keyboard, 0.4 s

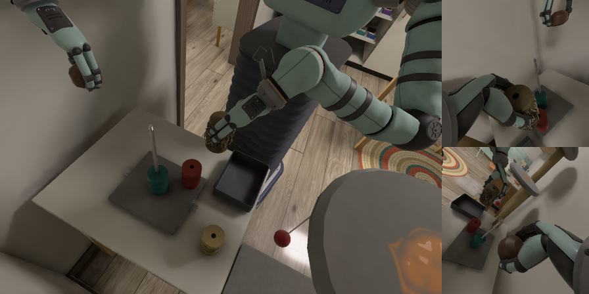R -212 293 362, 0 100 0, 72 0 -69, 45, tips 14 10 105, 17 68 105, 4 67 106. L 57 377 344, -37 89 26, 58 1 81, 52, tips 12 -7 105, 18 -71 105, 3 -72 106. Base. Camera 672, 12 79 60, 99 -15 0

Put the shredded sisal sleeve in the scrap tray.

R> x15 L> d58 f72 w9 k1 e2 l1 x17 thumb 2 -24 -8 index -1 17 -4 middle 0 9 -3
